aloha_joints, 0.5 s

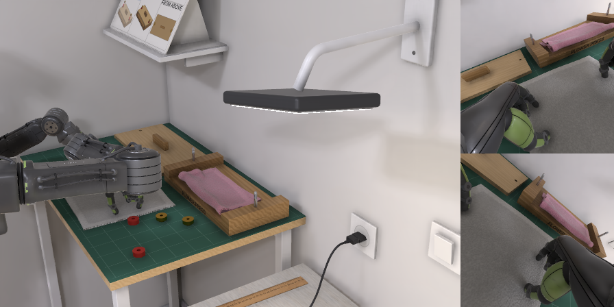R joints 85 13 -100 113 46 -91 107, 423 27 16, 0 1 -100, 100 -6 0, 31, tips 15 15 124, 15 79 125, 6 44 74, -10 40 66, -21 40 59. L joints 12 45 -11 125 49 -76 39, 432 208 16, -2 -37 -93, -100 5 0, 31, tips 15 -15 124, 15 -78 125, 6 -43 74, -10 -41 66, -21 -39 59. Torso joints 408. Base. Camera -64 -1379 805, 46 79 -40, 86 -51 -3
[0.209, 0.779, -0.187, 2.187, 0.861, -1.322, 0.684, 0.32, 0.015, -0.015, 0.124, 0.015, -0.078, 0.125, 0.006, -0.043, 0.074, -0.010, -0.041, 0.066, -0.021, -0.039, 0.059, 1.490, 0.228, -1.746, 1.970, 0.800, -1.597, 1.862, 0.32, 0.015, 0.015, 0.124, 0.015, 0.079, 0.125, 0.006, 0.044, 0.074, -0.010, 0.040, 0.066, -0.021, 0.040, 0.059, 0.408, 0.000, 0.000, 0.000]

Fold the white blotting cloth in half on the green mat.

[0.207, 0.777, -0.190, 2.185, 0.857, -1.323, 0.685, 0.00, 0.016, -0.037, 0.120, 0.017, -0.056, 0.121, 0.006, -0.043, 0.070, -0.010, -0.041, 0.062, -0.021, -0.039, 0.056, 1.486, 0.228, -1.749, 1.966, 0.799, -1.593, 1.861, 0.00, 0.016, 0.037, 0.120, 0.017, 0.057, 0.121, 0.006, 0.044, 0.070, -0.010, 0.040, 0.061, -0.021, 0.040, 0.056, 0.408, 0.000, 0.000, 0.000]
